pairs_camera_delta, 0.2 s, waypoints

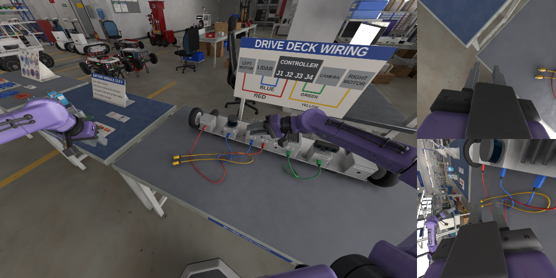R 188 -39 608, -76 9 64, 58 53 62, 27. L -447 12 566, -6 39 92, 99 -11 11, 30. Base. Camera 1378, 0 -73 -68

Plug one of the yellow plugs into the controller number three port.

R: position x=+1 y=+0 z=+0 rotation rx=+0.0 ry=+0.0 rz=+0.1 | L: position x=+1 y=-1 z=+0 rotation rx=+0.0 ry=-0.1 rz=+0.0 | base forward=+0 left=+0 turn_left=+4.1
